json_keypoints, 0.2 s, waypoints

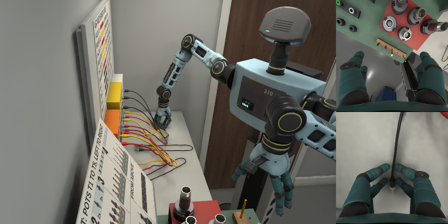R 171 -546 815, 0 2 -100, 99 -16 0, 8, tips 19 -12 131, 19 13 131, -19 16 131, -19 -18 131. L 471 273 1174, 0 0 -100, 0 -100 0, 112, tips 19 66 131, 19 -66 131, -19 -66 131, -19 66 131. Base. Camera 952 484 1646, -54 -68 -49, -80 60 5
{"right": {"points": [171.0, -547.9, 935.1, 157.2, -543.8, 815.1, 185.3, -548.3, 815.1], "thumb": [18.8, -12.0, 130.6], "index": [18.6, 12.7, 130.8], "middle": [-18.6, 15.5, 131.1], "ring": [-18.6, -18.0, 131.2]}, "left": {"points": [470.8, 273.7, 1294.1, 470.7, 207.5, 1174.4, 470.6, 339.2, 1173.9], "thumb": [18.6, 66.1, 131.0], "index": [18.6, -66.1, 131.0], "middle": [-18.6, -66.1, 131.0], "ring": [-18.6, 66.1, 131.0]}, "base": [0.0, 0.0, 0.000]}

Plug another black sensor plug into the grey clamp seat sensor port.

{"right": {"points": [171.4, -548.8, 926.9, 162.2, -542.9, 806.9, 182.0, -546.0, 807.0], "thumb": [18.8, -0.7, 126.1], "index": [18.6, -4.6, 122.7], "middle": [-18.6, -5.4, 122.5], "ring": [-18.6, 4.3, 122.7]}, "left": {"points": [471.4, 271.2, 1294.8, 471.1, 205.3, 1174.8, 471.1, 337.0, 1174.8]}, "base": [0.1, 0.0, 0.000]}
